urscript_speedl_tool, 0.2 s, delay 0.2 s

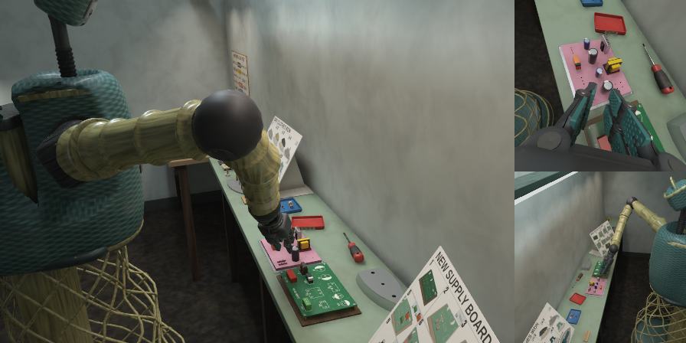R 37 674 1224, 22 80 56, 93 0 -37, 24. Camera 778, -2 34 94, 100 7 0

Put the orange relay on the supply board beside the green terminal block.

speedl(in_tool([0.141, -0.076, 0.112, 0.56, 0.01, -0.66]), a=5)
rq_move(201)
